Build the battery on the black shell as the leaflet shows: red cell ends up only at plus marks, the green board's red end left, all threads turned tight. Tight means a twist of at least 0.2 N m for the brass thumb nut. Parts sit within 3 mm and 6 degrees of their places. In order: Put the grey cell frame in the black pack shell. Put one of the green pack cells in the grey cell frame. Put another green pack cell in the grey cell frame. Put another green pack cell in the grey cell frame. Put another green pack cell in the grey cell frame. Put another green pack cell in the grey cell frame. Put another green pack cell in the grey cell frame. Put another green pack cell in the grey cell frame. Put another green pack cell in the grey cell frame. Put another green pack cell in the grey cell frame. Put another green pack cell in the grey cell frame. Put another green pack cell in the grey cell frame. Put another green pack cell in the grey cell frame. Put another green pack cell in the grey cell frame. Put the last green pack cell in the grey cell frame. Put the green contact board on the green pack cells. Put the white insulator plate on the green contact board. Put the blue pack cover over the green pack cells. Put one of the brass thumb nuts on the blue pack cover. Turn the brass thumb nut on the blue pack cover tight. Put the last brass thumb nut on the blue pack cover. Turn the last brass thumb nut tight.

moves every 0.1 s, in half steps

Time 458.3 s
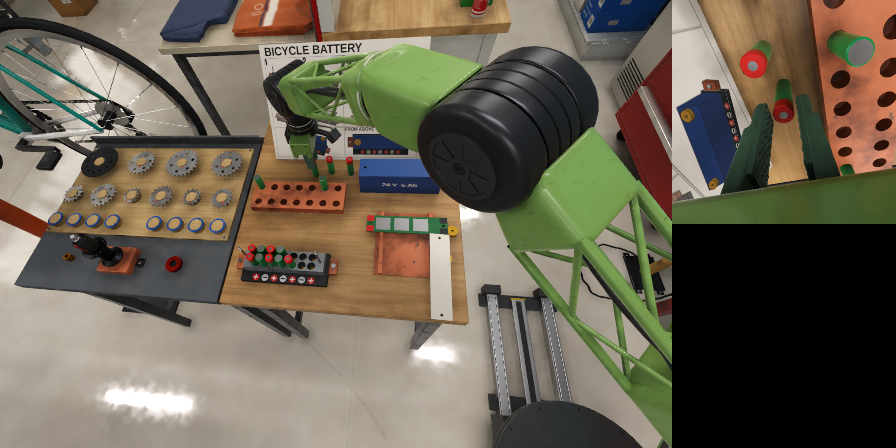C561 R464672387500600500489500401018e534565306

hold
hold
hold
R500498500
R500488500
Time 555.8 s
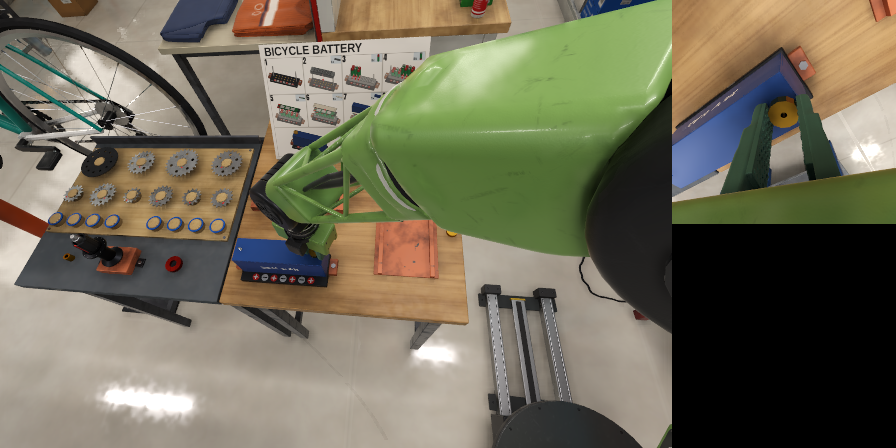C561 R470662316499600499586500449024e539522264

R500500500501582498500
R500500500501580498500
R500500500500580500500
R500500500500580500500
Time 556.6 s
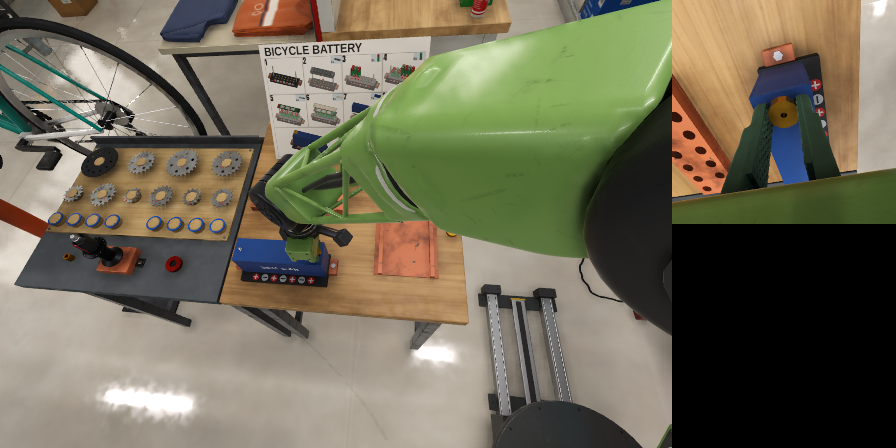C561 R470662317500600500483500402024e539522264

R501500498500582500500
R501500498500580500500
R501500498500580500500
R501500498500580500500
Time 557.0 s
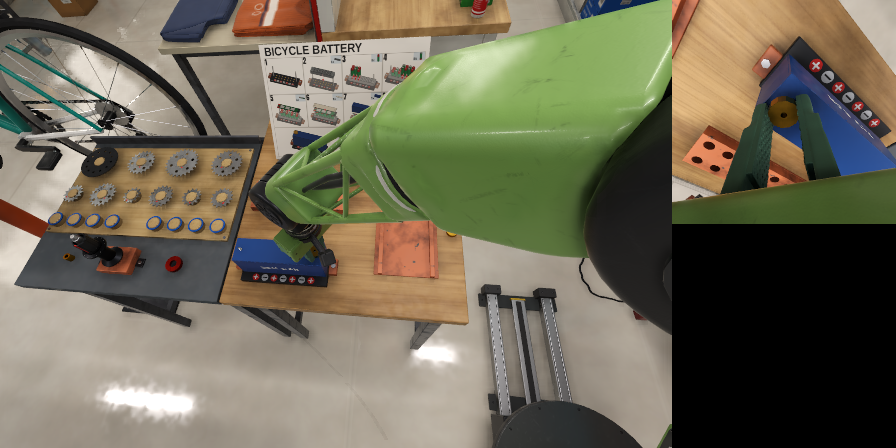C561 R470662317500600500430500429024e539522264

R501500498500580500500
R501500498500580500500
R501500498500580500500
R501500498500582500500
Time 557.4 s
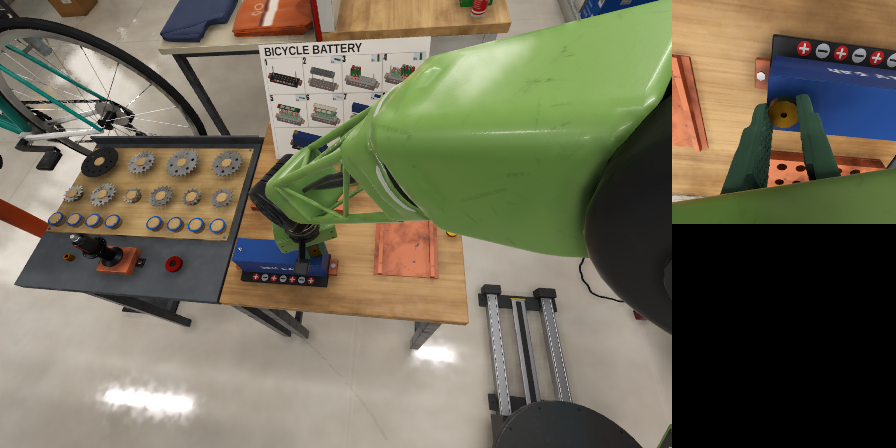C561 R470662317500600500403500474024e539522264

R499500497500582500500
R499500497500580500500
R499500497500580500500
R499500497500580500500
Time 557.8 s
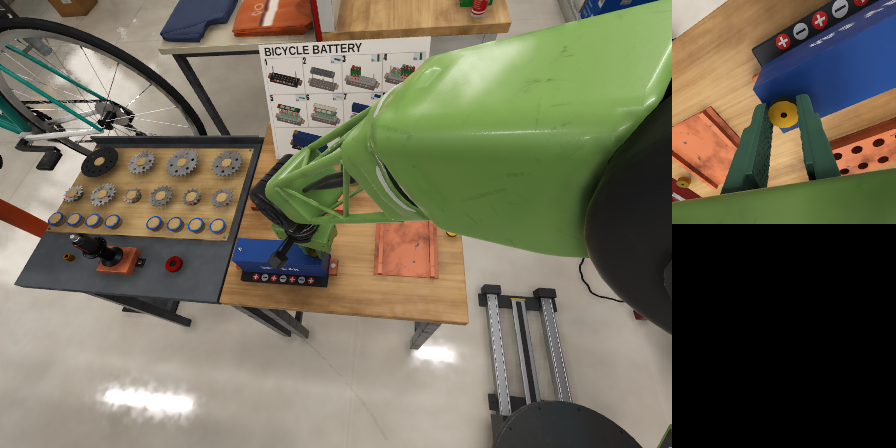C561 R470662317500600500406500534024e539522264

R499500497500580500500
R499500497498580499500
R499500497498580499500
R498500499500582500500
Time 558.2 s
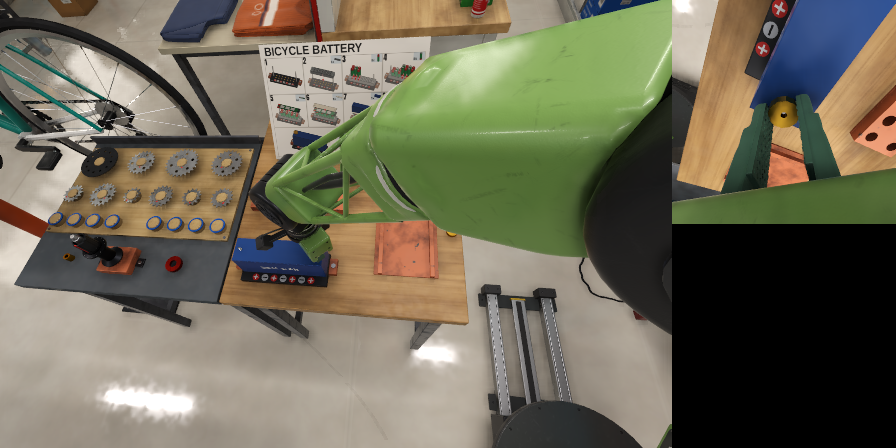C561 R470662317500600500448500585024e539522264

R498500499500584500500
R498500499500584500500
R498500499500584500500
R498500499500582500500
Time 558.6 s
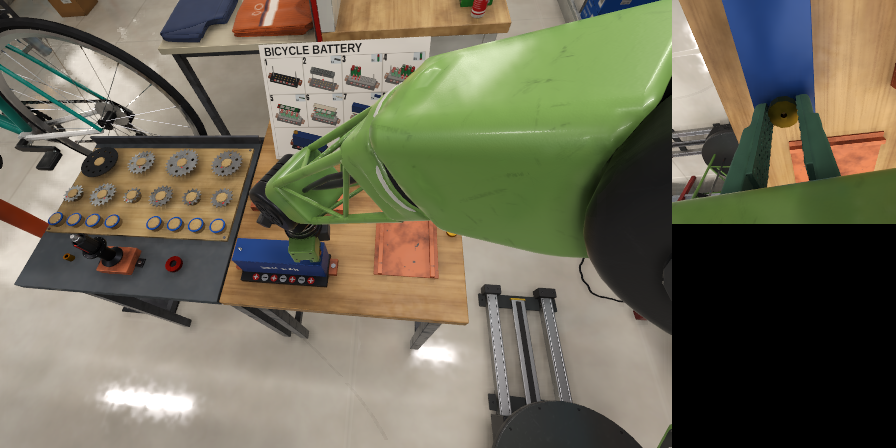C561 R470662317500600500508500600024e539522264

R498500499500556500500
hold
hold
hold
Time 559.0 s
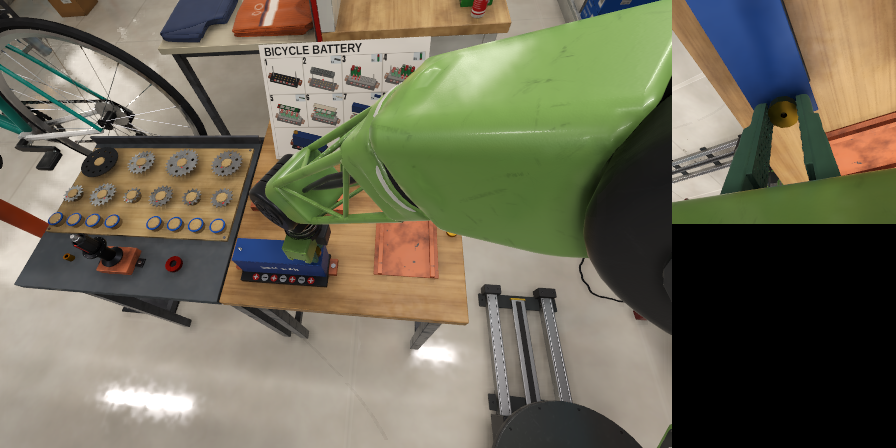C561 R470662317500600500525500597024e539522264

R498500499500500500510
hold
hold
hold
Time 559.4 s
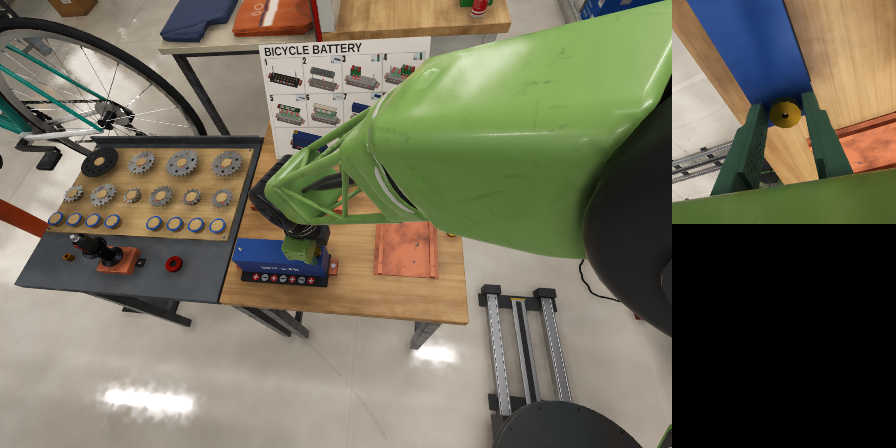C561 R470662316500600500525500597034e539522264

R500500500500486500500
R500500500500454500500
R500500500500428500500
R500500500500418500500
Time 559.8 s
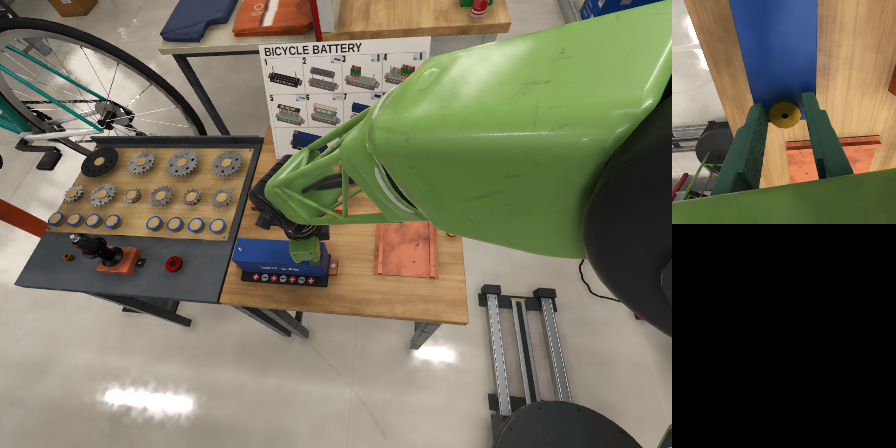C561 R470662316500600500488500599034e539522264

R500500500500416500500
R500500500500416500500
R500500500500418500500
R500500500500420500500
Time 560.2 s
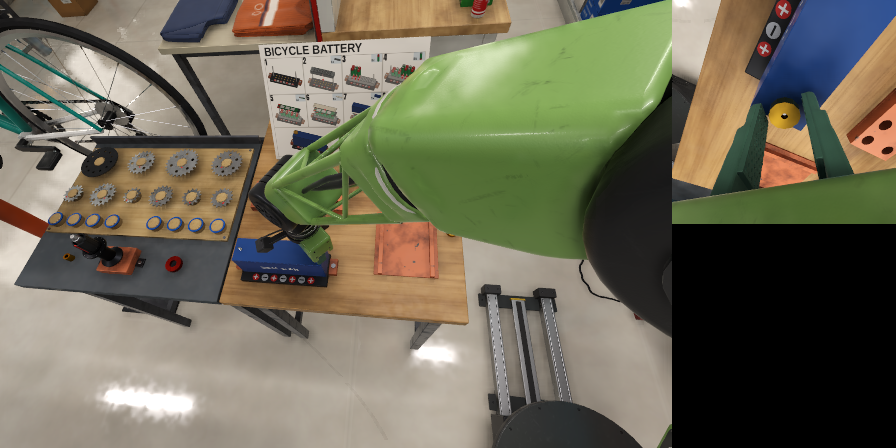C561 R470662316500600500438500578034e539522264

R500500500498420499500
R500500500498420499500
R500500500500420500500
R500500500500420500500
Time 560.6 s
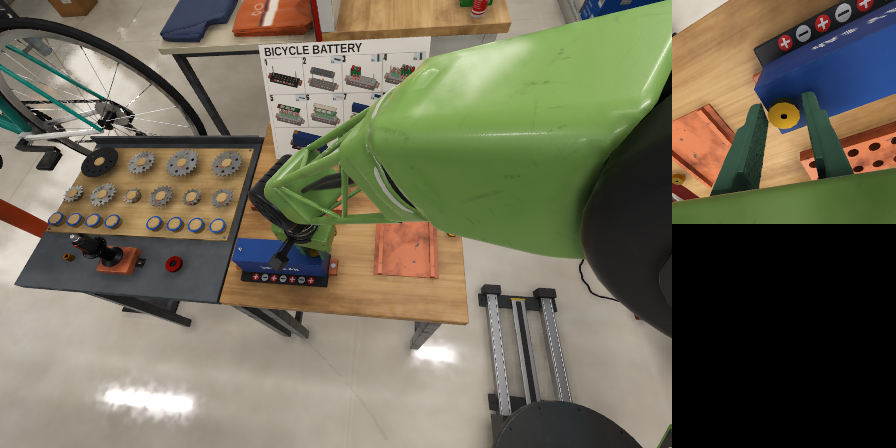C561 R470662316500600500402500522034e539522264

R500500500500418500500
R500500500500418500500
R500500500500420500500
R500500500500420500500
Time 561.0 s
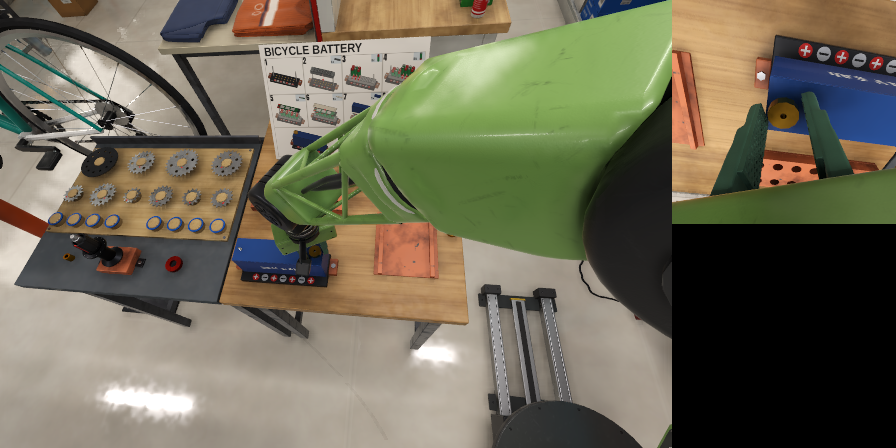C561 R470662316500600500405500469034e539522264

R500500500500420500500
R500498500500420500500
R500500500500420500500
R500502500500420500500
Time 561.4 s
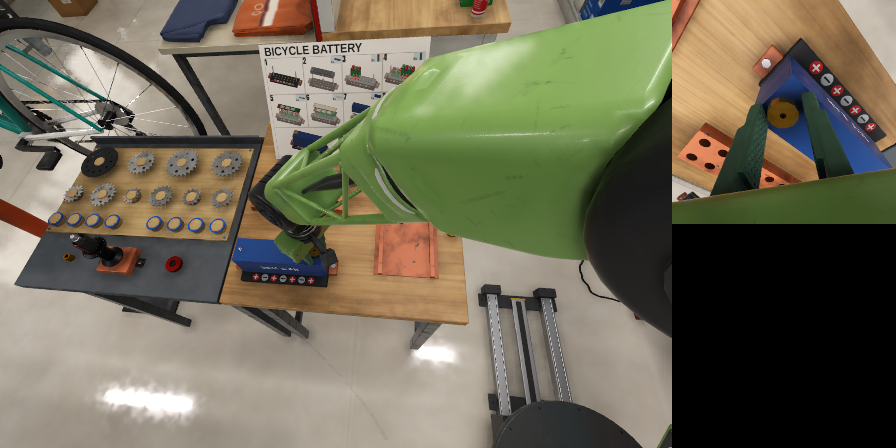C561 R470662316500600500445500416034e539522264

R500500500500420500500
R500500500500420500500
R500500500500420500500
R500500500500420500500
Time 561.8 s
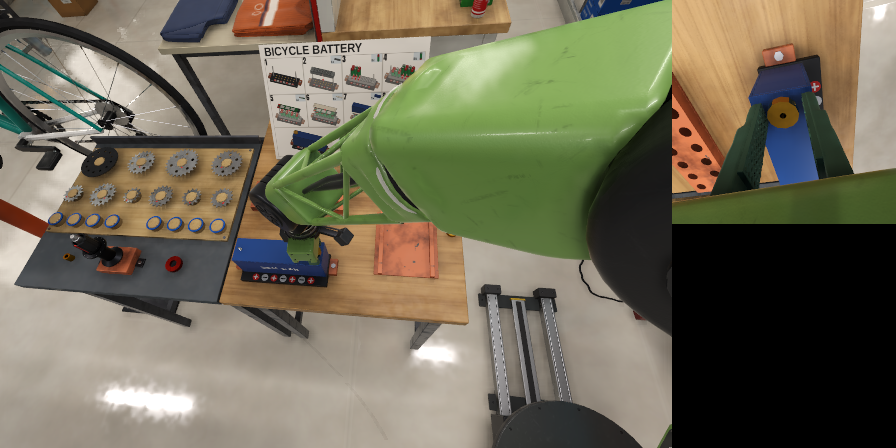C561 R470662316500600500502500400034e539522264

R500500500500420500500
R500500500500420500500
R500500500498418499500
R500500500498418499500
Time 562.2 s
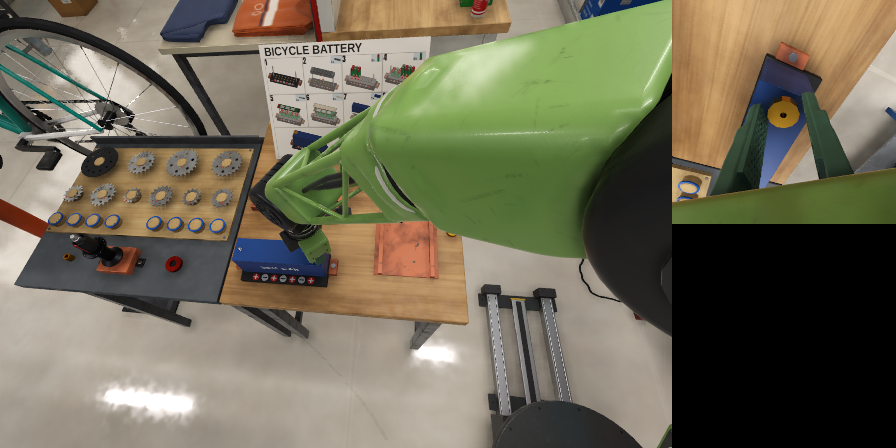C561 R470662316500600500559500419034e539522264

R500500500500420500500
R500500500500420500500
R500500500500420500500
R500500500500420500500
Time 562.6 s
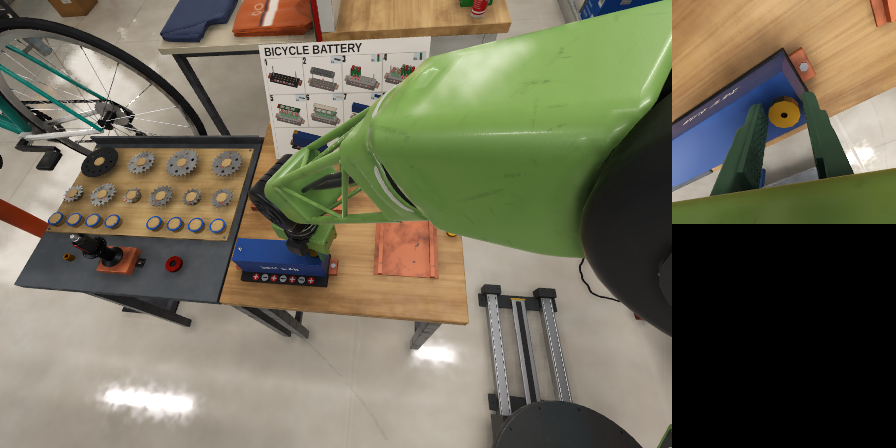C561 R470662317500600500594500467034e539523264

R500500500500420500500
R500500500499420502500
R500500500499420502500
R500500500500420500500
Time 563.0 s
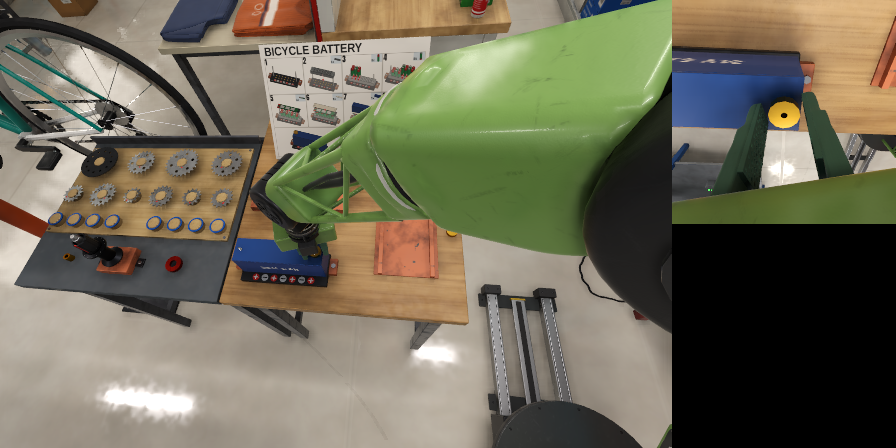C561 R470662317500600499597500526034e539522264

R500500500500426500500
R500500500500456500500
hold
hold
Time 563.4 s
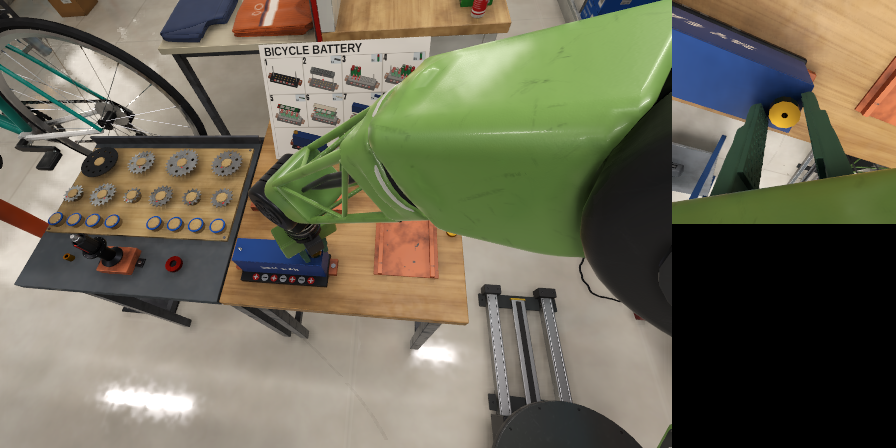C561 R470662316500600499586500551034e539523264

R500500500500500500479
hold
hold
hold
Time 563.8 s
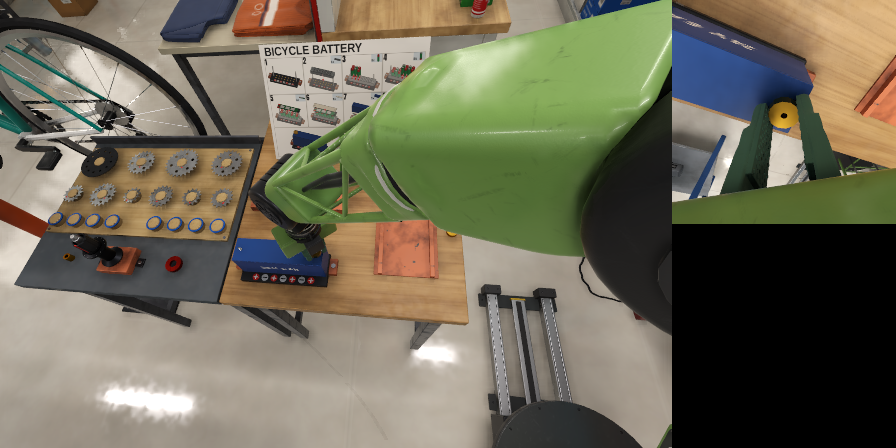C561 R470662317500600499586500551024e539523264

hold
hold
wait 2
R498500499500534500500
R498500499500568500500
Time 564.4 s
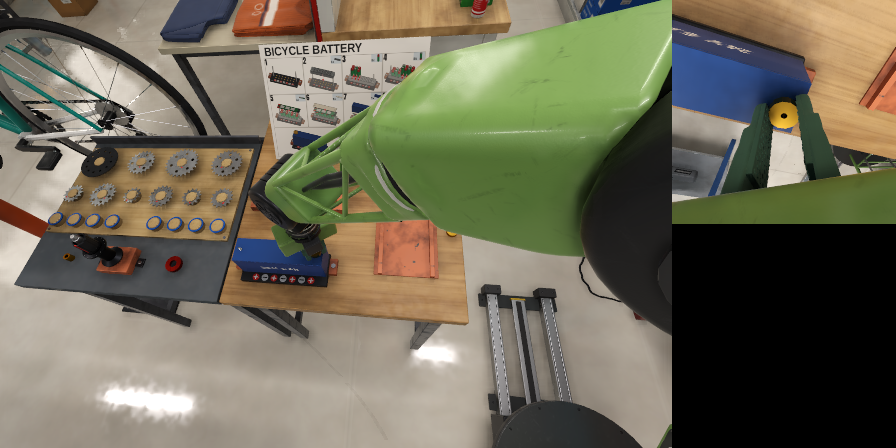C561 R470662317500600499593500536024e539523264

R498500499500580500500
R500500500500580500500
R500500500500582500500
R498500499500582500500
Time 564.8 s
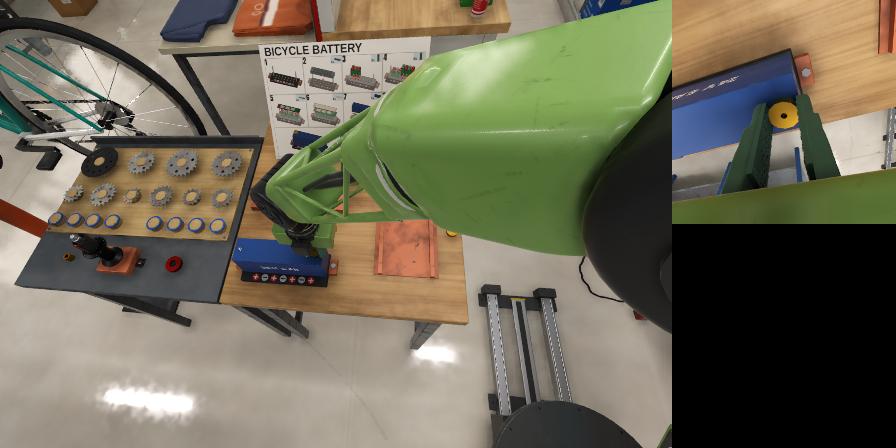C561 R470662317500600499597500477024e539522264

R498500499500582500500
R498500499500580500500
R500500500500580500500
R500500500500582500500
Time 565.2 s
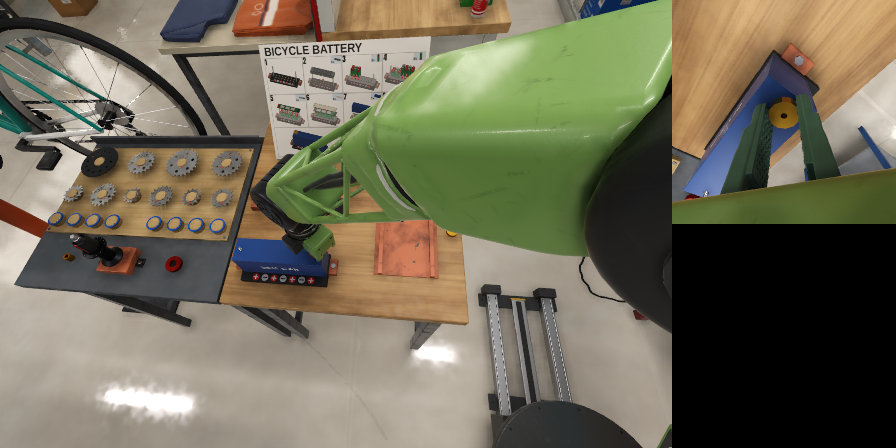C561 R470662317499600500567500426024e539522264

R498500499500582500500
R498500499500580500500
R498500499500580500500
R500500500500580500500
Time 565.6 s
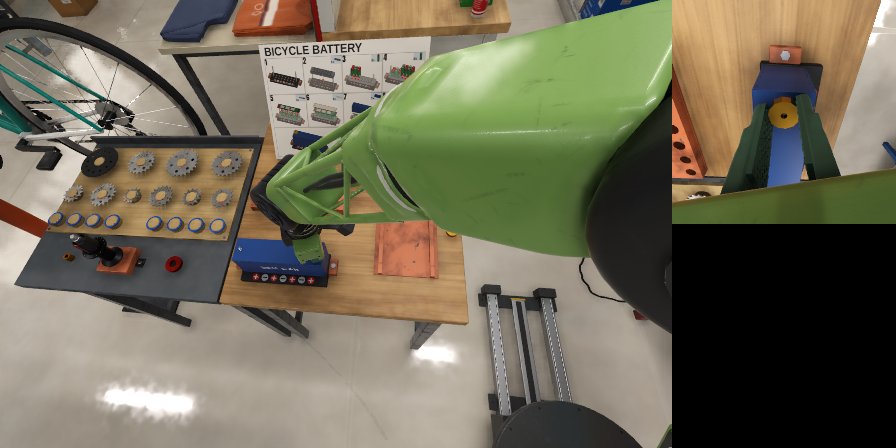C561 R470662317499600500512500401024e539522264

R500500500500580500500
R498500499500580500500
R498500499500580500500
R498500499498580499500
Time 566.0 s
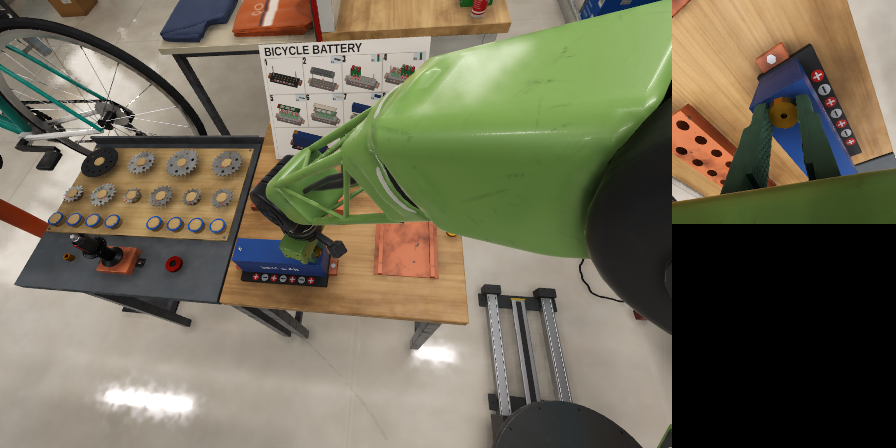C561 R470662317500600500454500411024e539522264

R500500500498582499500
R500500500500582500500
R498500499500580500500
R498500499500580500500
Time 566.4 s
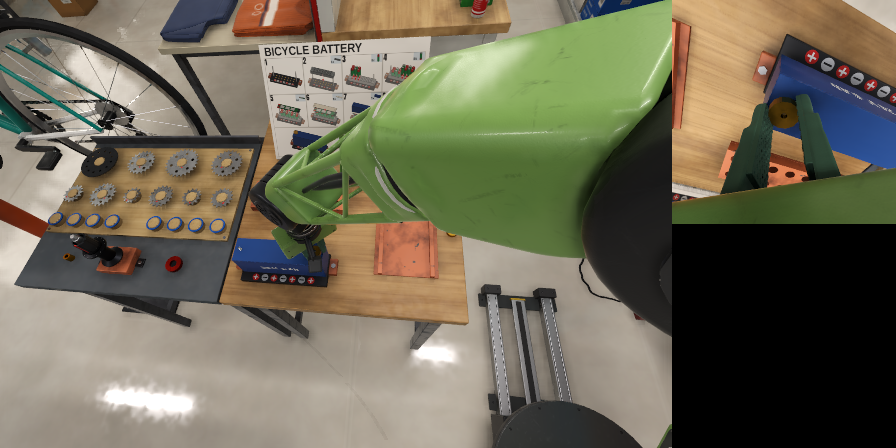C561 R470662317500600500415500447024e539523264

R498500499500580500500
R500500500500580500500
R500500500500580500500
R500500500500580500500
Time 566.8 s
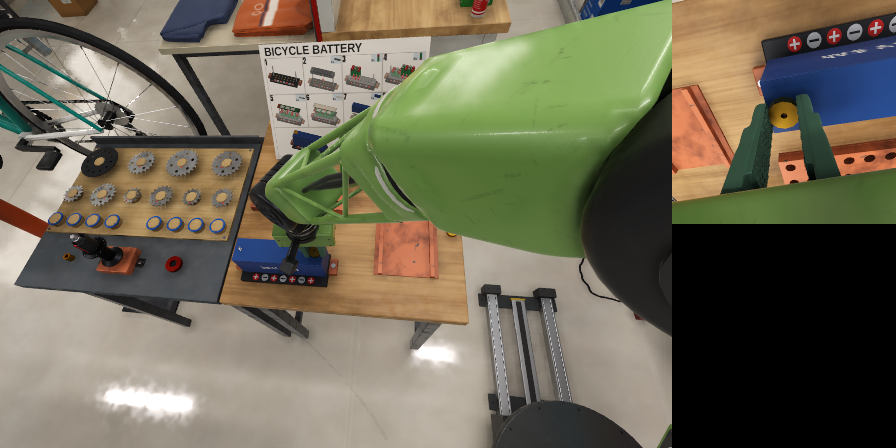C561 R470662317500600500400500504024e539523264

R498500499500582500500
R498500499500582500500
R498500499500580500500
R500500500500580500500
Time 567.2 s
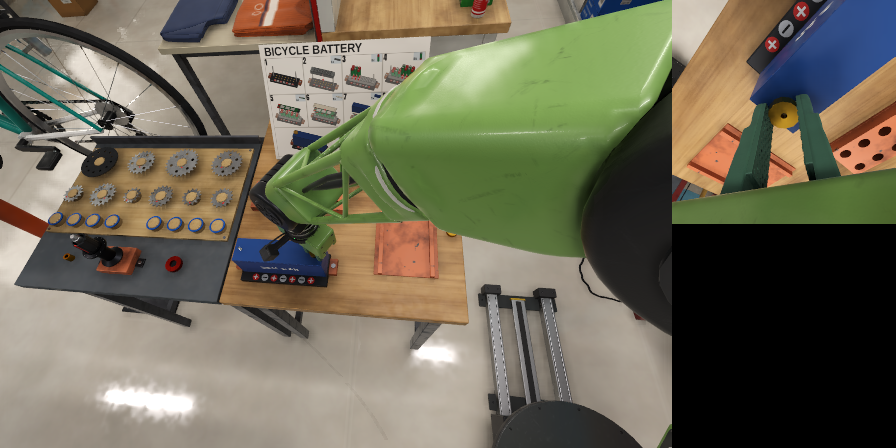C561 R470662317500600500425500566024e539523264

R500500500500580500500
R500500500501582498500
R498500499501582498500
R498500499500584500500
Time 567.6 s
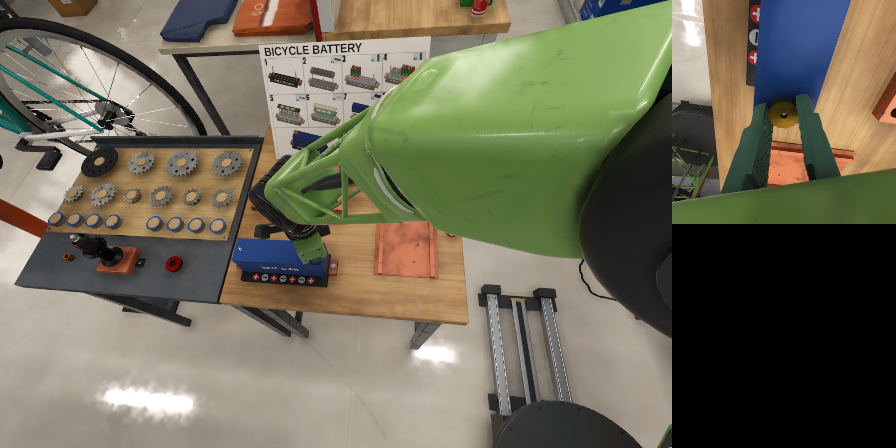C561 R470662317500600500477500597024e539523264

R498500499500584500500
R500500500500582500500
R498500499500556500500
R498500499500522500500
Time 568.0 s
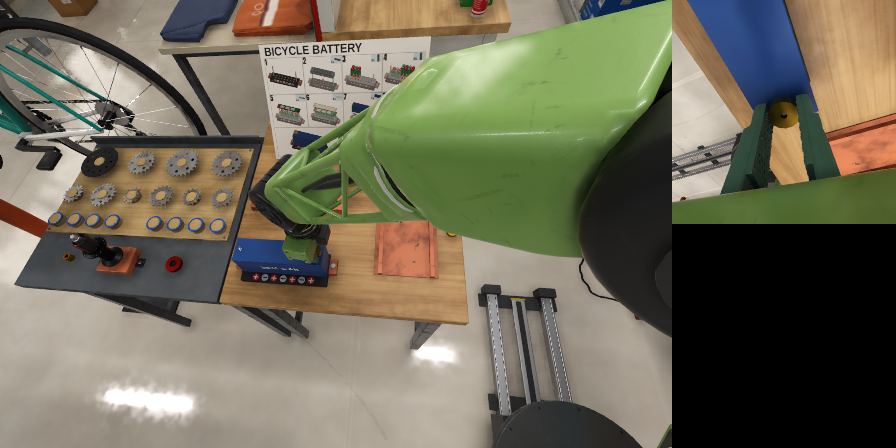C561 R470662317500600500525500597024e539523264

hold
hold
R500500500500500500510
hold
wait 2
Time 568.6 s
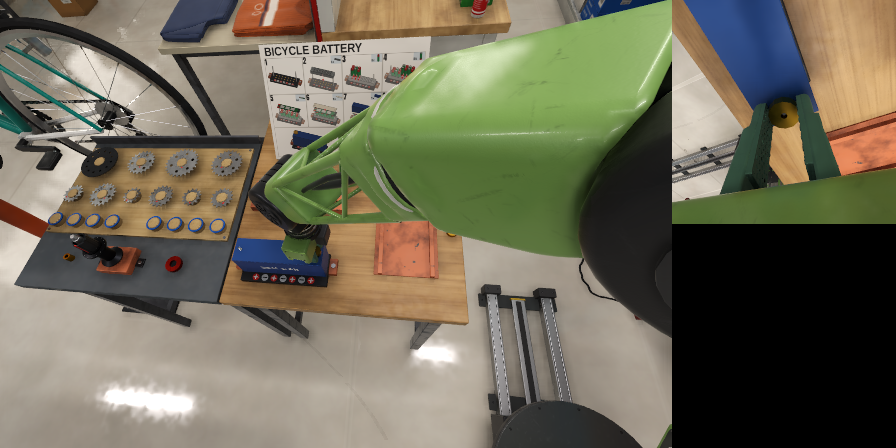C561 R470662317500600500525500597025e539523264

hold
hold
R500500500500486500500
R500500500500454500500
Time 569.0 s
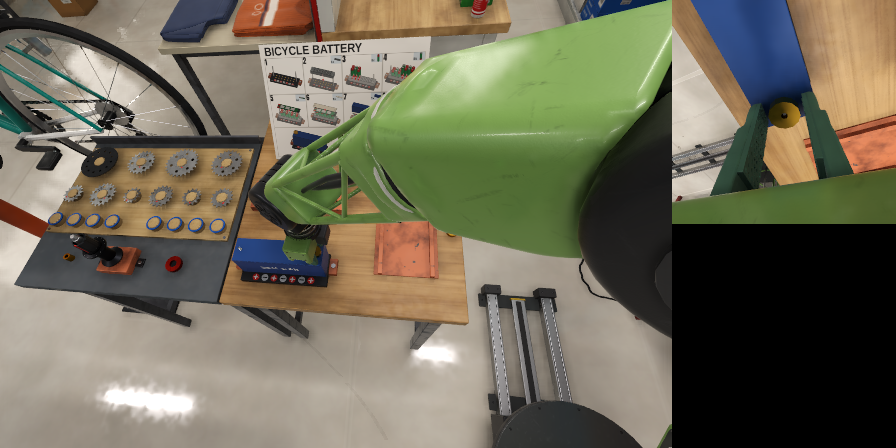C561 R470662317500600500521500598034e539523264

R500500500500428500500
R500500500500418500500
R500500500500416500500
R500500500500416500500
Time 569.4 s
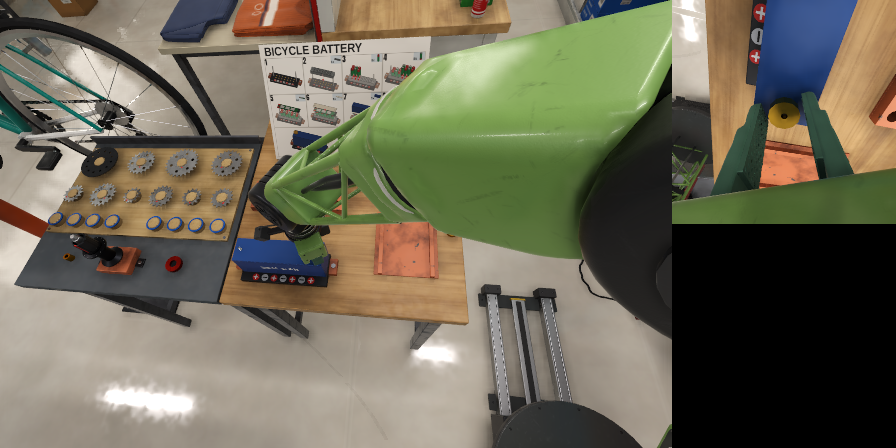C561 R470662317500600500457500590034e539523264

R500500500500418500500
R500500500500420500500
R500500500498420499500
R500500500498420499500
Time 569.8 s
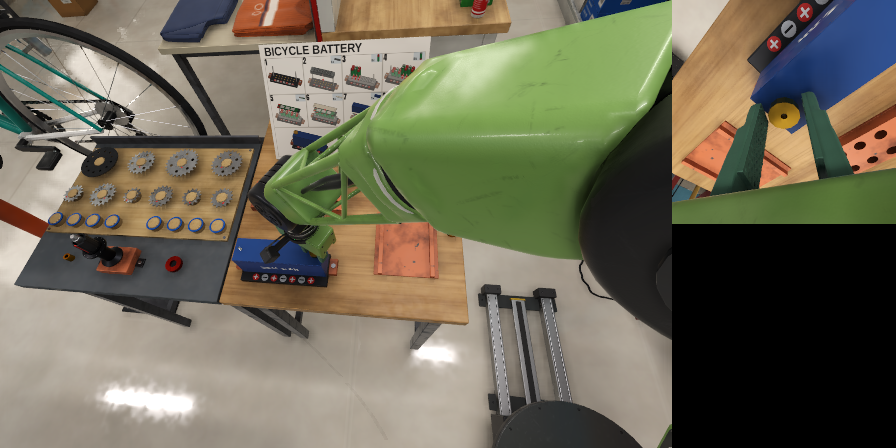C561 R470662317501600500413501550034e538523264

R500500500500420500500
R500500500499418502500
R500500500500418500500
R500500500500420500500
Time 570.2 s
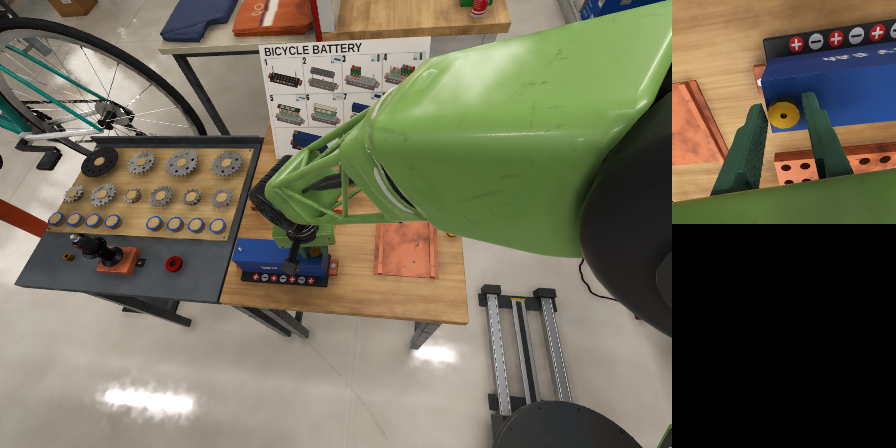C561 R470663317500600500400500491034e539523264

R499498497500420500500
R500500500500420500500
R500500500500420500500
R500500500500420500500
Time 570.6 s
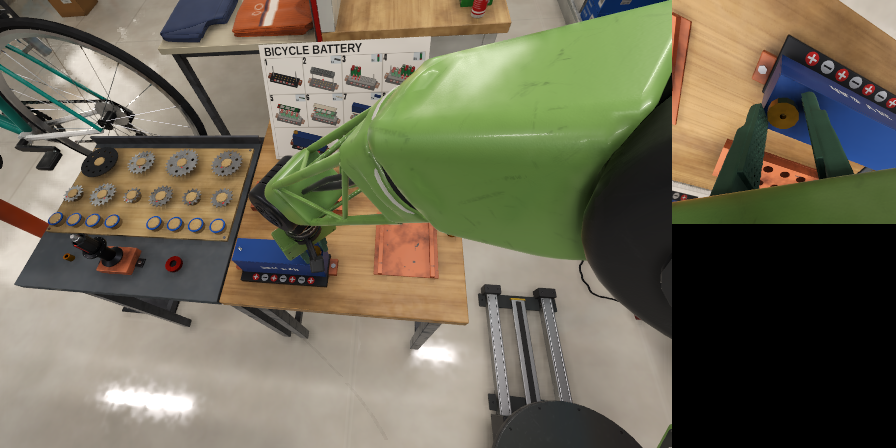C561 R470662316500600500418500443034e539522264

R500500500500420500500
R500500500500420500500
R500500500500420500500
R500500500500420500500
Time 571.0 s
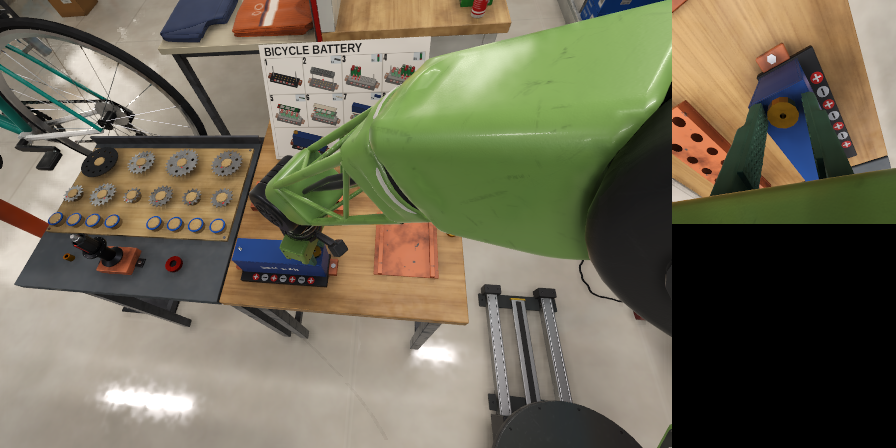C561 R470662316500600500472500404034e539522264

R500500500500420500500
R500500500500420500500
R500500500500420500500
R500500500500420500500
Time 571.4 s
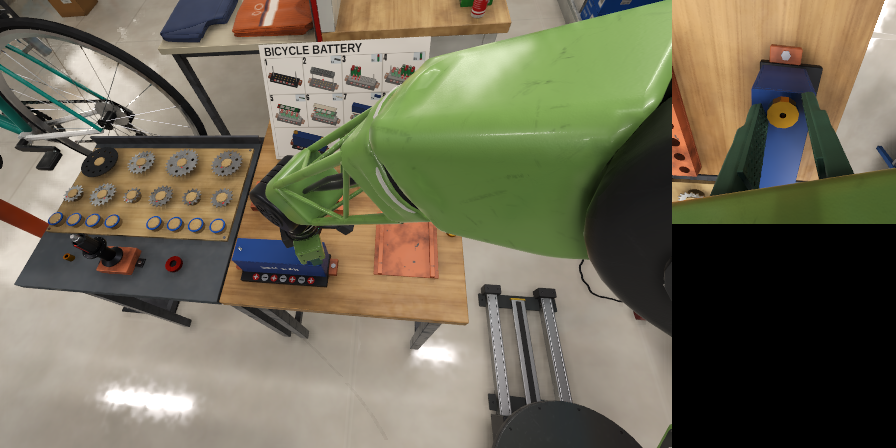C561 R470662316499600500532500405034e539522264

R500500500500418500500
R500500500500418500500
R500500500500420500500
R500500500500420500500
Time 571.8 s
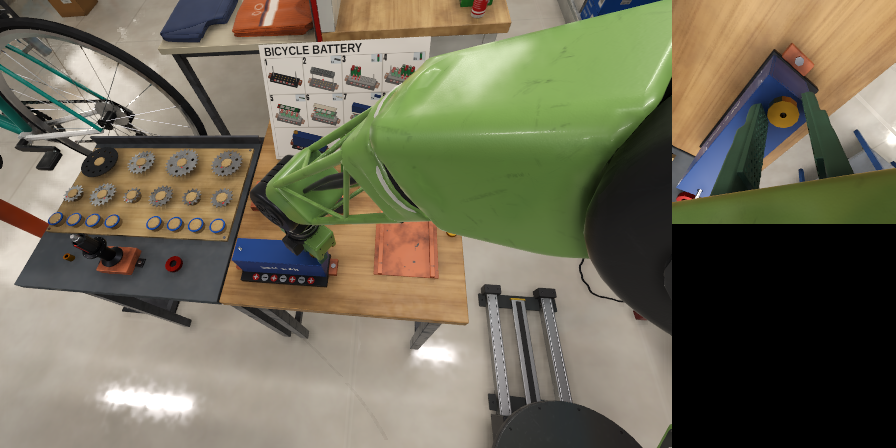C561 R470662316499600500580500440034e539522264

R500500500500420500500
R500500500500420500500
R500500500500420500500
R500500500500420500500
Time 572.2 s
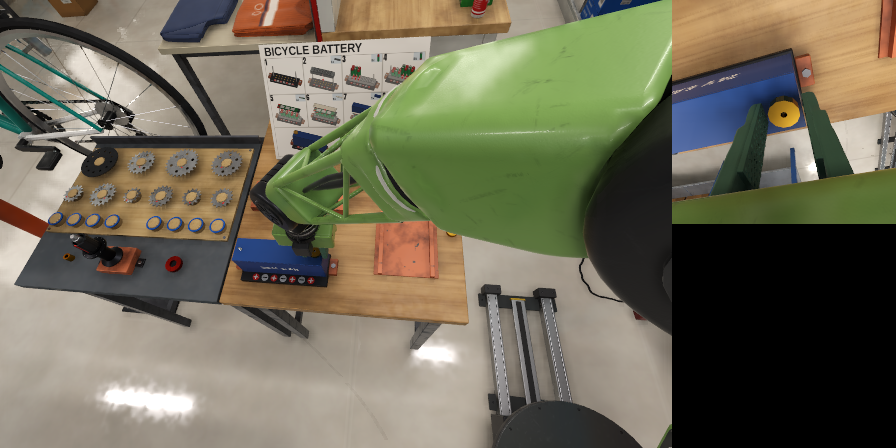C561 R470662316500600500599500489034e539522264

R500500500500420500500
R500500500500420500500
R500500500500426500500
R500500500500456500500
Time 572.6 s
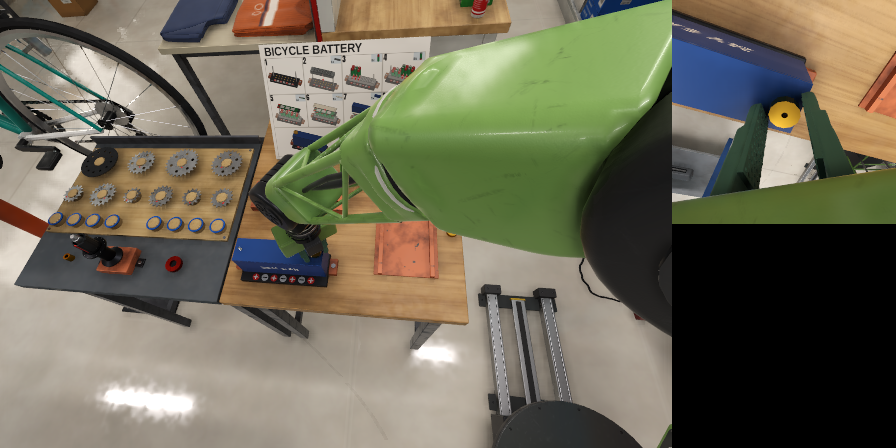C561 R470662316500600500589500545034e539523264

R500500500500486500500
hold
R500500500500500500479
hold
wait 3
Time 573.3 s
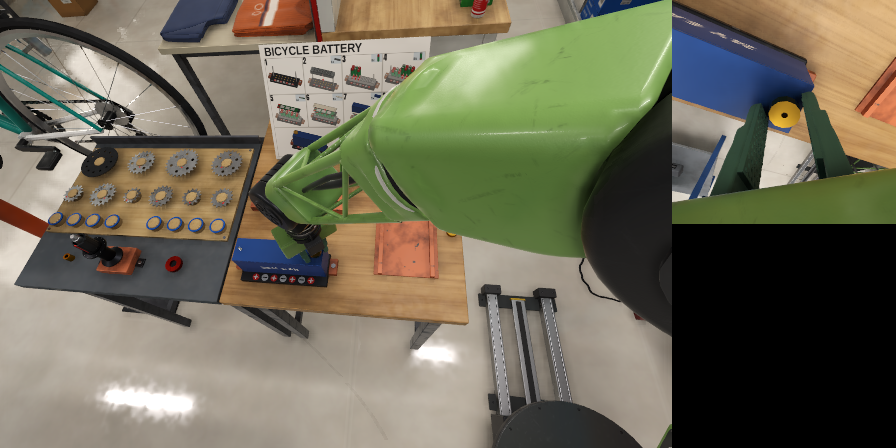C561 R470662316500600500586500551034e539523264

hold
hold
hold
hold
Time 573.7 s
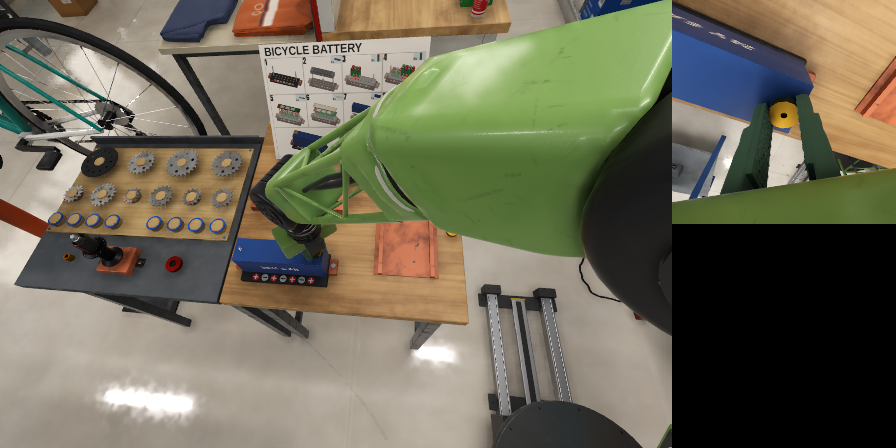C561 R470662317500600500586500551024e539523264

hold
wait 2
R498500499500536500500
R498500499500570500500
R500500500500582500500
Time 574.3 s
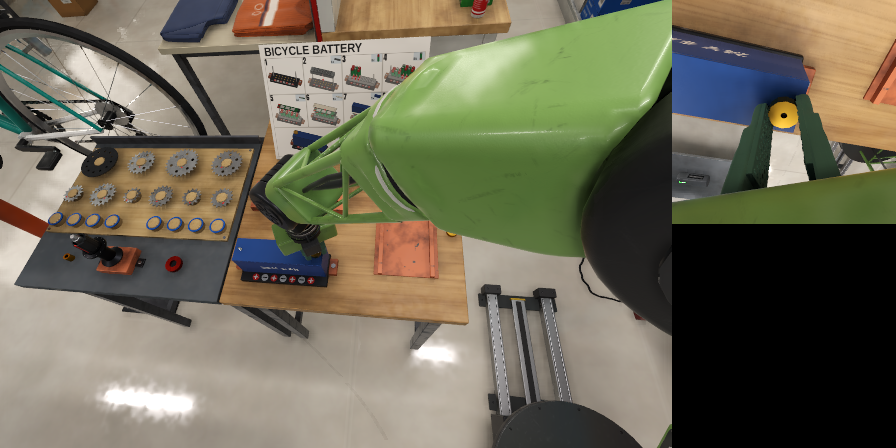C561 R470662317500600500596500528024e539523264

R500500500500584500500
R500500500500584500500
R498500499500582500500
R498500499500582500500
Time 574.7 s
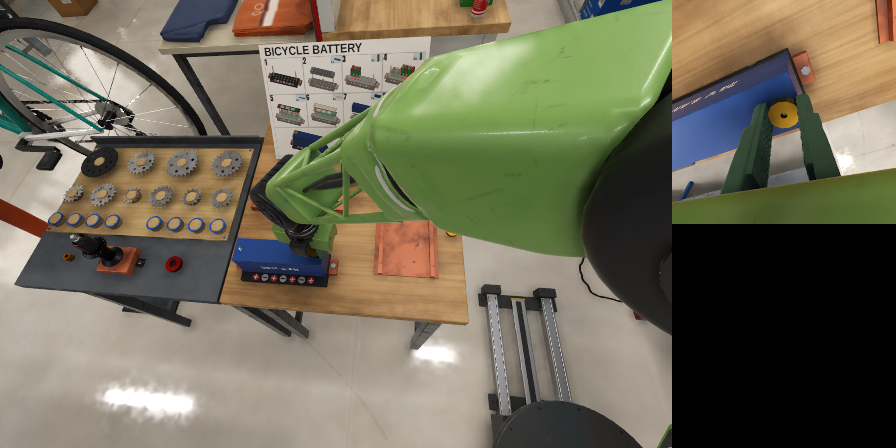C561 R470662317500600500597500474024e539523264

R500500500500582500500
R500500500500580500500
R500500500500580500500
R500500500500580500500
